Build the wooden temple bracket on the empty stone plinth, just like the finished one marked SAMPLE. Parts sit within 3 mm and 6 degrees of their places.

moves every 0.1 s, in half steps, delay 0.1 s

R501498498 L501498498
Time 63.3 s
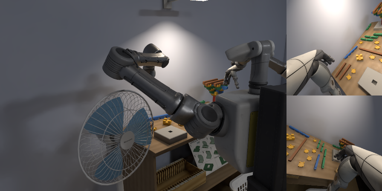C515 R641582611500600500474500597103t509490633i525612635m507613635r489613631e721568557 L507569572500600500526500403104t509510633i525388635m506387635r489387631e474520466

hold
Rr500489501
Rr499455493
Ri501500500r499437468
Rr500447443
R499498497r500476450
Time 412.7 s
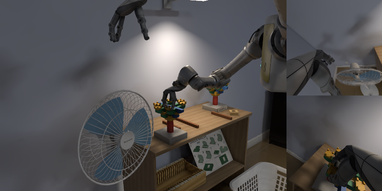C515 R532597556492600497441497580028t515527634i526572635m507572635r489547560e617567594 L489497457500600500594500465104t509510633i525388635m506387635r489387631e557449369

Rt500521494
Rt500511498i499495499m500494498
Rt500501500i500500501m500499500
Rt500499500i500501500m500501500
hold
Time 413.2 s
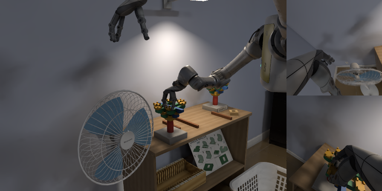C515 R532597556492600497441497580031t514525635i526572636m508572636r489547560e617567594 L489497457500600500594500465104t509510633i525388635m506387635r489387631e557449369

Rt500500499i500501499m500501499
Rt500499500i500502500m500501500
Rt499496500i500504500m500505500
Rm500504500
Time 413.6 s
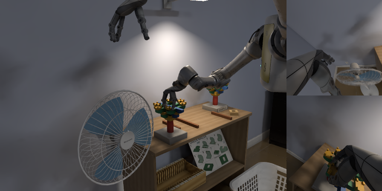C515 R532597556492600497441498580034t514524634i526574635m508574635r489547560e618567594 L489497457500600500594500465104t509510633i525388635m506387635r489387631e557449369

Rt500499500i500503500m500504500r500499503
Rr500497506
R503492499m499501500r500497507
R504480497t500501500i499501500r500498507
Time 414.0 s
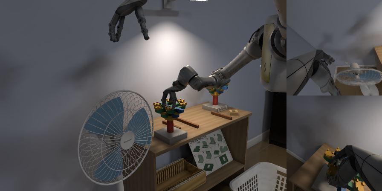C515 R532597556492600497441498580040t514522634i526578635m508578635r489545565e618567594 L489497457500600500594500465104t509510633i525388635m506387635r489387631e557449369

R504462500
R505444503496498500500r500500503e487478513
R509428513488492496500
R515412523479486492500r500500501e503444548
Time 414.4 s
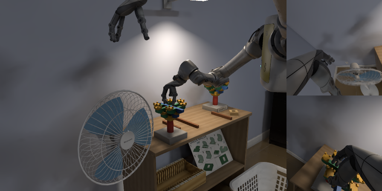C515 R533588556492600495440499580040t514522634i525579635m507579635r489543570e616564595 L489497457500600500594500465104t509510633i525388635m506387635r489387631e557449369

R521402533473484487500e507404575
R525398539472482484500e513370589
R532402539479484485500e522354585
R545408536488488485500e529370566
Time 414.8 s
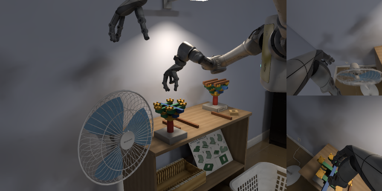C515 R537569563503597477431519570040t514523634i525579635m507579635r489543571e618546609 L489497457500600500594500465104t509510633i525388635m506387635r489387631e557449369

R537448512496494489500e515428532
R511514474506502496500e480484499
R480558454517510506500e448516474
R458562454522516513500e432524461
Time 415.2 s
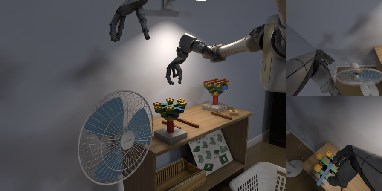C515 R542564562508597478431522569040t514523634i525579635m507579635r489543571e620530617 L489497457500600500594500465104t509510633i525388635m506387635r489387631e557449369

R455552464523518516500e434516462
R469546478521516515500e451514469
R485540486515510514500e472522475
R497536492510506512500e488524483
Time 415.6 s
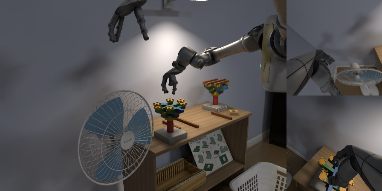C515 R533575557496600494439503579040t514523634i525579635m507579635r489543571e607534610 L488497457500600500594500465104t509510633i525388635m506387635r489387631e557449369

R501528498505504507500e495520488
hold
hold
R503498499500500500500
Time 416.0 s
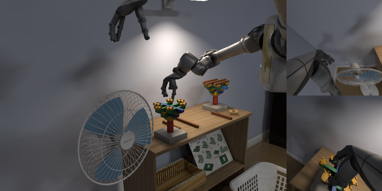C515 R532580556492600497440497580040t514523634i525579635m507579635r489543571e606537607 L489497457500600500594500465104t509510633i525388635m506387635r489387631e557449369

hold
R503498499e492480503
Re483440512
Re475412514
